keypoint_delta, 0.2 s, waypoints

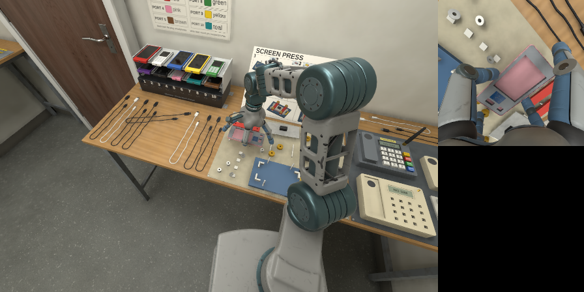R 122 625 524, 0 100 1, 33 0 94, 66, tips 0 -42 157, 103 0 153, 0 43 157, -100 0 154. Base. Camera 691, 0 80 60, 100 0 0

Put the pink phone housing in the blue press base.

R555470416504500513494501485t500513497i495500503m500478493r502500501 B500500500
